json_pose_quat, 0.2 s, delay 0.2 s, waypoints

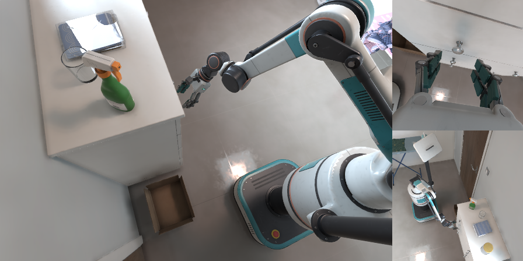R 649 385 657, 3 57 -82, 100 -5 0, 77. Camera 183 567 1525, 31 -18 -93, -39 -92 5
{"arm": {"position": [0.649, 0.385, 0.657], "rotation": [0.206, -0.693, -0.656, -0.217], "gripper": 0.077}}

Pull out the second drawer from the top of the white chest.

{"arm": {"position": [0.647, 0.407, 0.637], "rotation": [0.210, -0.692, -0.655, -0.217]}}
